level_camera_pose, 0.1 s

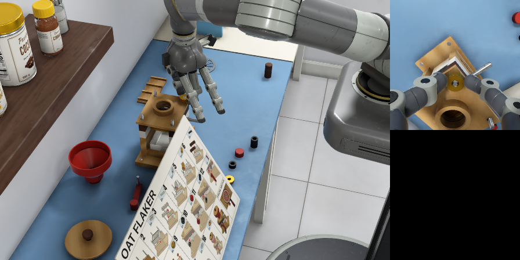R -32 927 1172, 0 100 0, 56 0 -83, 22, tips 0 -23 175, 30 126 155, 0 22 178, -30 123 158. Base. Camera 1098, 0 67 74, 100 1 0
R492732543500600500556500417022t500500500i500500500m500500500r500500500 B500500500

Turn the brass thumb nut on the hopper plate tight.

R492732543500600500556500417027t500496500m500503500r500499501
